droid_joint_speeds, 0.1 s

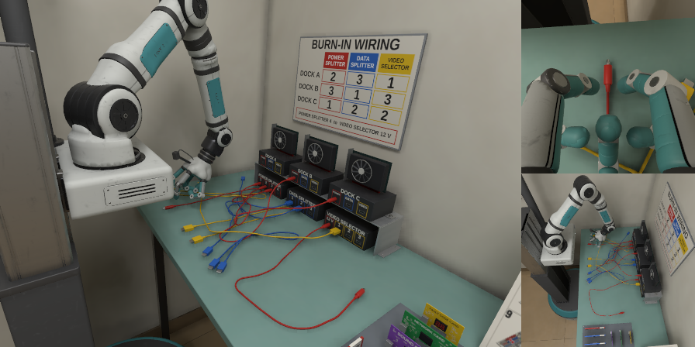R joints -27 42 120 22 51 -24, 297 207 839, -57 4 -82, 70 54 -47, 36, tips 0 -29 145, 29 -9 146, 16 22 108, 13 -17 93, -26 -8 108. Torso joints 713. Base. Camera -43 -704 1305, 56 75 -36, 81 -58 6

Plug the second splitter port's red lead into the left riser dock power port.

[-0.07, 0.18, 0.09, 0.15, -0.26, -0.12, 0.78, 0.000, 0.000, 0.000, 0.000, 0.000, 0.000, 0.000, 0.000, 0.000, 0.000, 0.000, 0.000, 0.000, 0.000, 0.000, 0.000, 0.000, 0.000, 0.00]
